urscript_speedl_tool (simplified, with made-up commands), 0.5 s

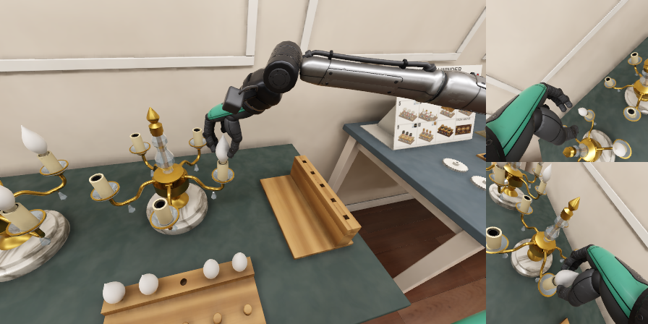R -35 271 363, -2 100 0, -83 -2 56, 27, tips 16 26 124, 24 69 125, 6 69 125, -9 40 58, -21 40 53. L -434 57 284, 1 100 0, 5 -1 -100, 35, tips 15 -22 125, 23 -72 126, 7 -72 125, -10 -40 66, -22 -39 59. Base. Head -14 32. Camera 519, 2 65 76, 100 -4 0

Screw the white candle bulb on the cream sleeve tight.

right: speedl(in_tool([0.000, 0.002, 0.001, -0.01, 0.01, 1.53]), a=5)
right: rq_move(223)
right: set_thumb([-0.003, -0.002, 0.000])
right: set_index([0.000, 0.000, 0.000])
right: set_middle([0.001, 0.002, 0.000])
right: set_ring([-0.002, 0.002, -0.001])
right: set_little([-0.001, 0.003, -0.004])
left: speedl(in_tool([0.000, 0.000, 0.000, 0.00, 0.00, 0.00]), a=5)
left: rq_move(164)
left: set_thumb([0.000, 0.000, 0.000])
left: set_index([0.000, 0.000, 0.000])
left: set_middle([0.000, 0.000, 0.000])
left: set_ring([0.000, 0.000, 0.000])
left: set_little([0.000, 0.000, 0.000])
set_base([0.000, 0.000, 0.000])
set_head([0.00, 0.00])
